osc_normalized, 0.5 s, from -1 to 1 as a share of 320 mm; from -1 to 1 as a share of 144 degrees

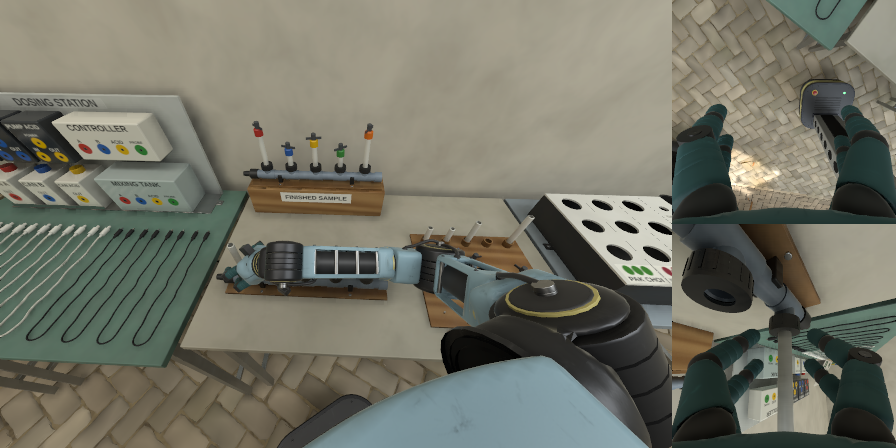R 510 8 897, 65 36 -67, -48 88 0, 47, tips 19 -32 131, 19 31 131, -19 31 131, -19 -31 131. L 328 377 1068, 0 0 -100, 0 -100 0, 112, tips 19 66 131, 19 -66 131, -19 -66 131, -19 66 131. Base. Head -29 47. Camera 123 -37 1389, 59 -34 -73, -49 -87 0

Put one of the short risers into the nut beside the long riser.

[-0.150, -0.366, 0.090, -0.039, 0.059, 0.044, 0.40, 0.000, 0.023, 0.000, 0.000, -0.023, 0.000, 0.000, -0.021, 0.001, 0.000, 0.022, 0.001, 0.000, -0.001, 0.001, 0.000, 0.000, 0.000, -1.00, 0.000, 0.000, 0.000, 0.000, 0.000, 0.000, 0.000, 0.000, 0.000, 0.000, 0.000, 0.000, 0.000, 0.000, 0.000, 0.000, 0.000]
